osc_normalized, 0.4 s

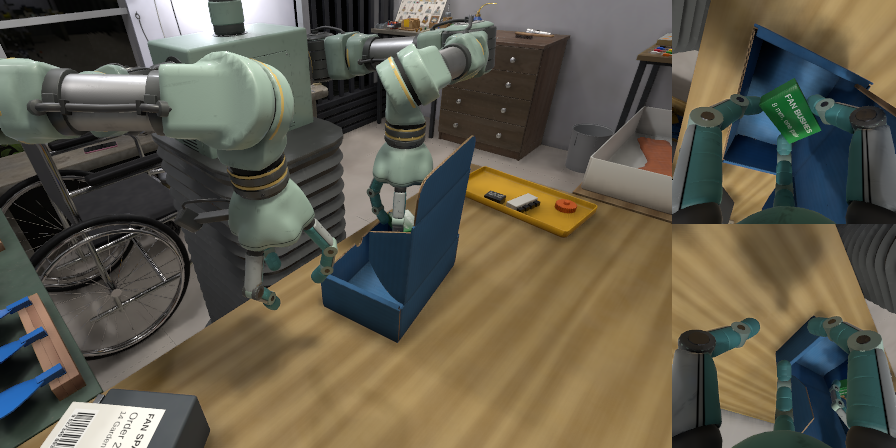R 474 -247 145, -5 13 -99, -34 93 14, 58, tips 0 -37 146, 32 18 147, -32 19 146. L 467 -1 103, -1 0 -100, 46 89 0, 50, tips 0 35 147, 28 -16 146, -28 -16 146. Base. Camera 806 -463 485, -61 56 -56, 70 71 -5

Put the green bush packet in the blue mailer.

[0.000, 0.003, 0.001, 0.000, 0.000, 0.000, 0.18, 0.000, 0.000, 0.000, 0.000, 0.000, 0.000, 0.000, 0.000, 0.000, 0.067, 0.000, -0.386, 0.000, 0.000, 0.000, 0.50, 0.000, 0.000, 0.000, 0.000, 0.000, 0.000, 0.000, 0.000, 0.000, 0.000, 0.000, 0.000]
